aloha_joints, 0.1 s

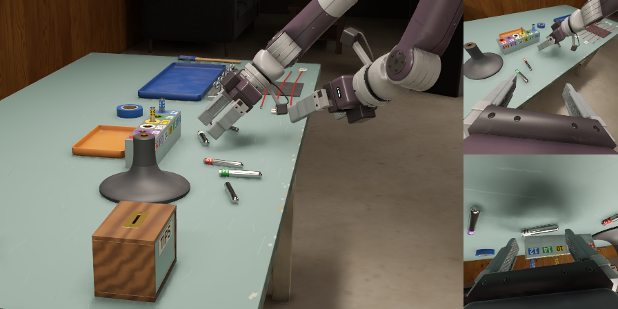R joints 6 38 58 41 -89 -17 71, 670 -188 857, 68 22 -70, -31 95 0, 94. L joints 3 -11 73 98 119 48 14, 449 63 962, 60 -62 -50, -75 -65 -9, 94. Torso joints 695. Camera 482 1337 1296, 9 -95 -31, -100 -10 2
[0.051, -0.185, 1.273, 1.703, 2.081, 0.838, 0.245, 1.00, 0.106, 0.663, 1.016, 0.721, -1.555, -0.295, 1.242, 1.00, 0.695]

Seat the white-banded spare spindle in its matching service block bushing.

[0.050, -0.185, 1.273, 1.703, 2.082, 0.838, 0.245, 1.00, 0.100, 0.672, 1.035, 0.695, -1.534, -0.287, 1.227, 1.00, 0.695]
